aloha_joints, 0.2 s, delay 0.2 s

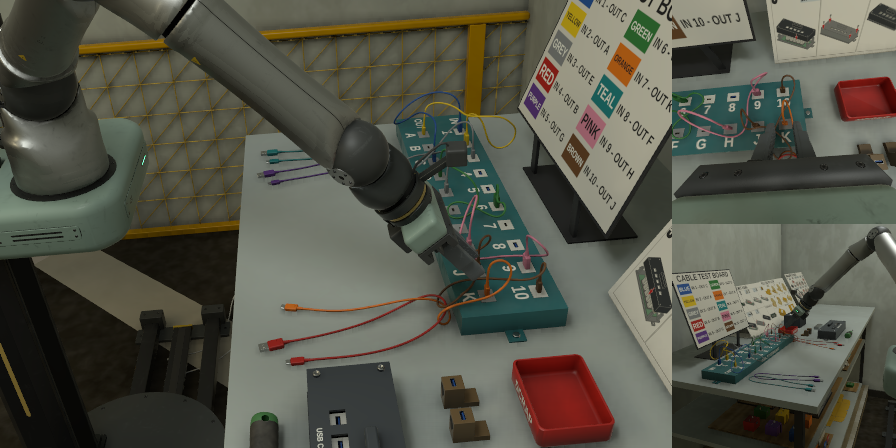R joints 59 48 34 98 3 8 -44, 631 -306 92, 64 0 -77, -1 -100 -1, 25. Torso joints 565. Camera 432 -1041 656, 3 83 -55, 100 -7 -5
[1.024, 0.843, 0.595, 1.707, 0.048, 0.133, -0.762, 0.23, 0.565]

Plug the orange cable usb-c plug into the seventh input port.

[0.856, 0.683, 0.358, 1.576, 0.067, 0.717, -0.496, 0.23, 0.565]
